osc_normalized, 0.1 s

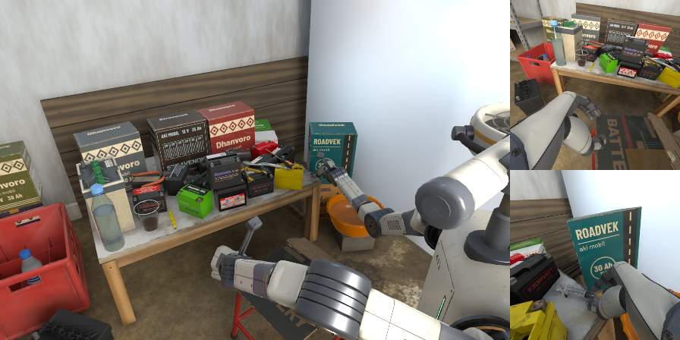R 409 -747 346, 66 -36 -66, -36 -92 15, 4, tips 15 33 124, 16 60 125, 7 44 69, -10 41 61, -22 40 55. L 516 -76 461, -28 -58 -76, -94 33 8, 36, tips 14 -21 124, 24 -72 125, 6 -72 125, -10 -40 66, -22 -39 60. Camera 300 516 1107, 25 -83 -51, -96 -27 -3

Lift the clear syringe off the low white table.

[-0.006, 0.004, 0.000, 0.000, 0.000, 0.000, 1.00, 0.000, 0.000, 0.000, 0.000, 0.000, 0.000, 0.000, 0.000, 0.000, 0.000, 0.000, 0.000, 0.000, 0.000, 0.000, 0.000, 0.000, 0.000, 0.000, 0.000, 0.000, 0.25, 0.000, 0.000, 0.000, 0.000, 0.000, 0.000, 0.000, 0.000, 0.000, 0.000, 0.000, 0.000, 0.000, 0.000, 0.000]
